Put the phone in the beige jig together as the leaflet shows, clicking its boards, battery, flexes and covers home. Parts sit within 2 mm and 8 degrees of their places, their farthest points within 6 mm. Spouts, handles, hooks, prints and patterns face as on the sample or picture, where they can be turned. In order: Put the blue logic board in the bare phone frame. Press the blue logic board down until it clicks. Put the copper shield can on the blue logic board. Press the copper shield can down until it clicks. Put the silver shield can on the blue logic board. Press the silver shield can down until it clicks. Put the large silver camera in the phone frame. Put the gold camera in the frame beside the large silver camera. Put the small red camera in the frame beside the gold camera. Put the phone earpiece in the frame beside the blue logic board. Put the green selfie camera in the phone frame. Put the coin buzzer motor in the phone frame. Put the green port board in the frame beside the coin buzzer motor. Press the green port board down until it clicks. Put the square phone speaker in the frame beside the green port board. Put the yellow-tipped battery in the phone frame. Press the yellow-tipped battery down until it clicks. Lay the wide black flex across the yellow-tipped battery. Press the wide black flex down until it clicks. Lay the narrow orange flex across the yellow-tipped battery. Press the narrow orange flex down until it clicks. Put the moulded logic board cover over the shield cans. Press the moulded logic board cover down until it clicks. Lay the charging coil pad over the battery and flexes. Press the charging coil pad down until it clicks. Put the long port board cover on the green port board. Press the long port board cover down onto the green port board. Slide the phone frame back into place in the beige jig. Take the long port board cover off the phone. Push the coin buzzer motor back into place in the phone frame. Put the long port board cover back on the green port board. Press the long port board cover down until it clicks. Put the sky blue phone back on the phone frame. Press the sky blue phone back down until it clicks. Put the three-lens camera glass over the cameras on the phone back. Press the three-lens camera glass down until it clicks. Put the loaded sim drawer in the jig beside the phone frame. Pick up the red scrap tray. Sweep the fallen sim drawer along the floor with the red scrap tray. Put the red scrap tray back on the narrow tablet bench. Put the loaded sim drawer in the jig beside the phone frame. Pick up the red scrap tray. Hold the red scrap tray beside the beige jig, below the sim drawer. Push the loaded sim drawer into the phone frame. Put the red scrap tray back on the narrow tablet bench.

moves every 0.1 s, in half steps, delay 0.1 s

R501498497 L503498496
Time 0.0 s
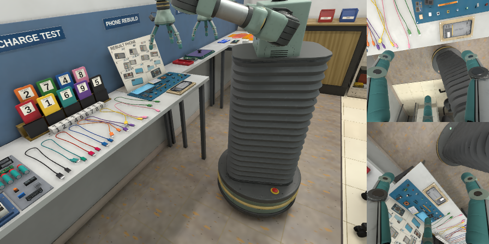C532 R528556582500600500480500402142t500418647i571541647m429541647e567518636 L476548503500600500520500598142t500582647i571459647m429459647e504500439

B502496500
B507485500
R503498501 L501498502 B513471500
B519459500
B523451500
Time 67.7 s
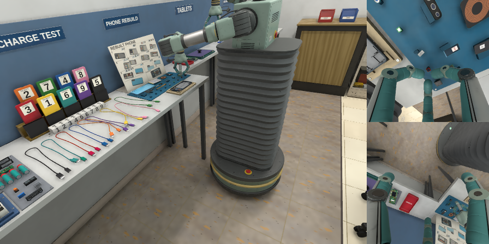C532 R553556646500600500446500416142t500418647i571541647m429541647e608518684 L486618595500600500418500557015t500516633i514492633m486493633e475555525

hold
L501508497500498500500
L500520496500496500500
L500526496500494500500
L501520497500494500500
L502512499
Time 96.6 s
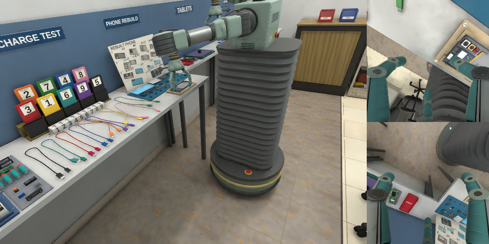C532 R552556646500600500446500416142t500418647i571541647m429541647e608518684 L485611523512597477455526585097t500556647i549472647m451472647e478541467

L489506554507484505500t500494500i490506495m510506495
L490506556507484505500t500491494i490506491m510506491
L490506556507484505500t500489490i489506487m511506487
L490506556507484505500t500489488i490506490m511506490
L487506555507482505500t500489491i490506494m510506494
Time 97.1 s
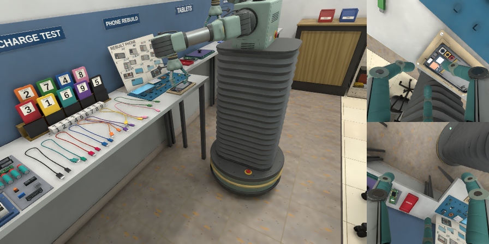C532 R552556646500600500446500416142t500418647i571541647m429541647e608518684 L482612534511598483445520581063t500541643i533481640m467481640e475544475

L488506557507482505500t500492495i491506498m510506498
L490506556507482505500i489506500m511506500
L490506556507484508500t500496500i490506500m510506500
L489506554507484508500t500495500i495502500m504502500
L490506556507484508500t500492500i496502500m504502500
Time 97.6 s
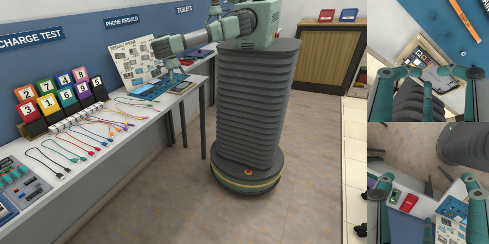C532 R552556646500600500446500416142t500418647i571541647m429541647e608518684 L479615549509599491432513572027t500527633i517491633m484491633e473548485

L490506556506482506500t500497499i499501499m501501499
L489508554506482506500t500499499i495503498m505503498
L487508555507484508500t500498500i499501500m501501500
L490506556507484508500t500495501
L490504556507484508500t500495501
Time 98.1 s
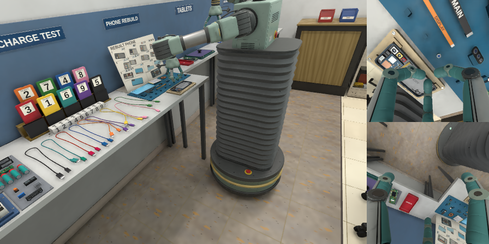C532 R552556646500600500446500416142t500418647i571541647m429541647e608518684 L475617563505600496422506563016t500521632i512493632m488493632e472551495

L490504549506484506500
L492504539505488504500t500498498i497501498m503501498
L495502523502492504500t500498500i500499500m500499500
Lt500498500i501500500
Lm498499501
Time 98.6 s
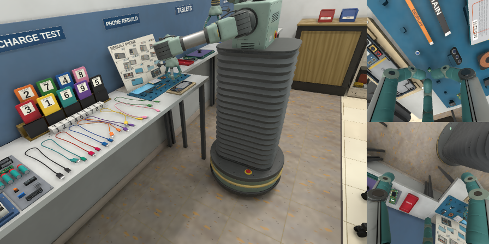C532 R553556646500600500446500416142t500418647i571541647m429541647e608518684 L473618573501600500416501555012t500516632i511493632m489493632e472554503

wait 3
L502498499
hold
hold
L504510498500502500500
L504520498500504500500
L504526498
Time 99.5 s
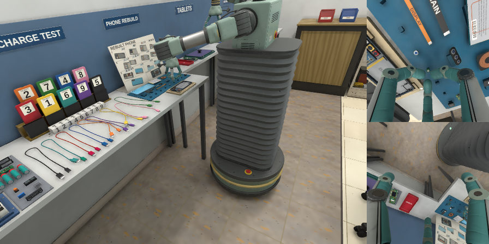C532 R553556646500600500446500416142t500418647i571541647m429541647e608518684 L473620574500600500416500554013t500515633i513493632m487492632e472554504

L502520499
L502512499501502502500
hold
hold
hold
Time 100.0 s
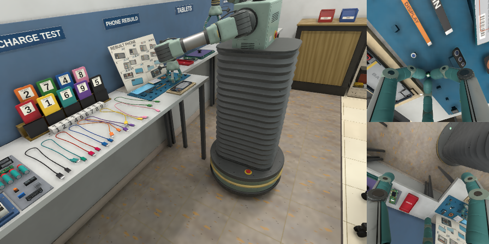C532 R553556646500600500446500416142t500418647i571541647m429541647e608518684 L473624574500600500417500556013t500514633i513493632m487492632e473557504

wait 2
Lt500495500i496502500m504503500
hold
Lt500495500i496502500m504503500
Lt500495500i496502500m505502500
Lt500495500i496502500m505502500
Lt500499499i497501498m503501498
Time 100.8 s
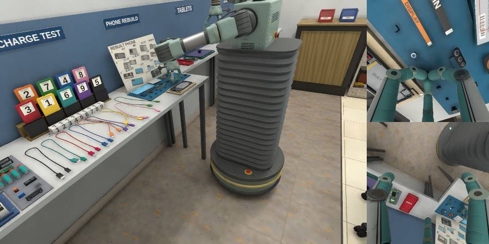C532 R553556646500600500446500416142t500418647i571541647m429541647e608518684 L473624574500600500417500556004t500509633i509495633m491495633e473557504

L501500497t500499497i495503495m504503495
hold
Lt500499499i496502496m504502496
hold
hold
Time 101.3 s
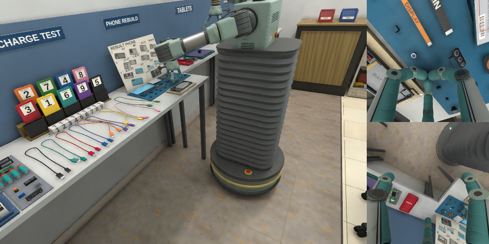C532 R553556646500600500446500416142t500418647i571541647m429541647e608518684 L473624574500600500417500556004t500509632i509495633m491496633e473557504

L502496499
L502492499
L502486499
L502480499
L501476497
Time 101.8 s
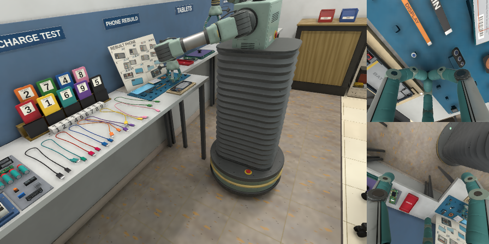C532 R552556646500600500446500416142t500418647i571541647m429541647e608518684 L473623574500600500417500556004t500510633i509495632m491495632e473556504

L501476497
L501482497
hold
hold
hold
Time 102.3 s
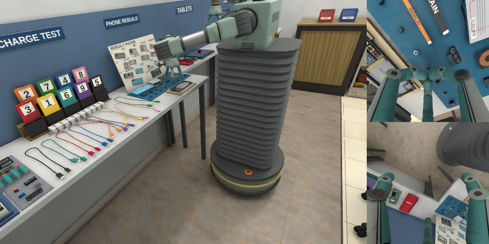C532 R553556646500600500446500416142t500418647i571541647m429541647e608518684 L473619574499600500417500556004t500510633i509495632m491495632e472554504

L502496483
L504494461
L505490434500498500500
L505488413
L506492394
L508498386501498497500
